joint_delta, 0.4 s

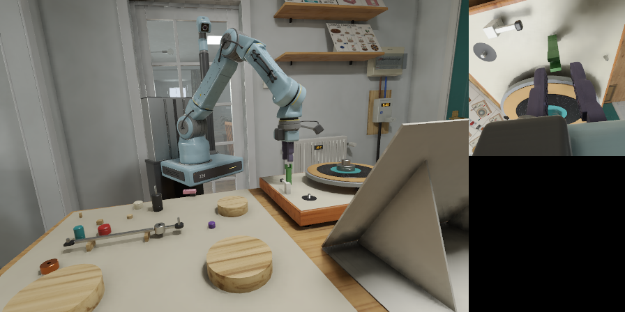R joints -14 37 -15 100 0 51 98, 583 29 143, 0 0 -100, -87 50 0, 25. Torso joints 591. Base. Camera 968 -548 287, -73 65 -19, 67 74 -5

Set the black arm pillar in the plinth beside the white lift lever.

R561448496581498468422512 B500500500
